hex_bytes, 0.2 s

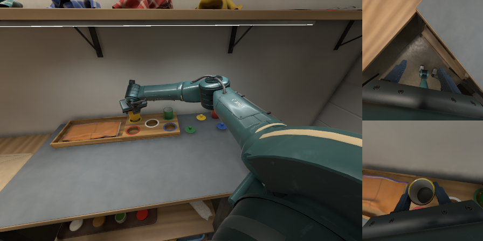R -248 382 620, -34 72 61, 86 -1 50, 53. L -437 344 41, -10 99 10, 74 0 67, 80. Base. Head -42 36. Camera 483, 0 59 81, 100 0 0

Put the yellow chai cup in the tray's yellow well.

8777E28E980080080091180080080080080080046F800800800800800
